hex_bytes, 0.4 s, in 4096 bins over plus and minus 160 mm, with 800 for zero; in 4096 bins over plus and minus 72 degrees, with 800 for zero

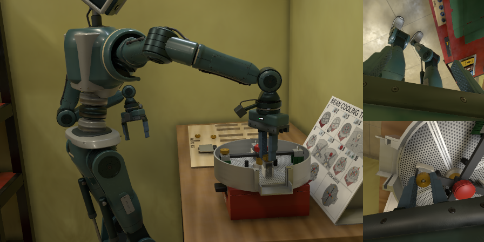R 219 371 1071, -1 100 0, -52 -1 86, 25. L -231 512 1819, 13 97 -20, 83 -22 -51, 110. Base. Camera 549, -1 24 97, 100 5 0

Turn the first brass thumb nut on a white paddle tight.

7FD7FC804802803805A3B800800800800800800000800800800
